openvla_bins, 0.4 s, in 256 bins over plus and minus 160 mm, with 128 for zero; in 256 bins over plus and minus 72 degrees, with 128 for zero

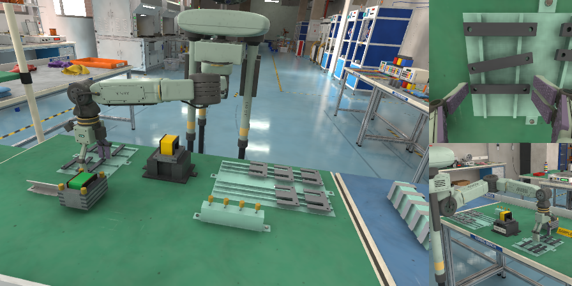R -404 71 862, -6 91 42, 18 -40 90, 104. Base. Camera 466, 6 -91 -42

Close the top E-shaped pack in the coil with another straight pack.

128 128 128 128 128 128 182 128 128 128
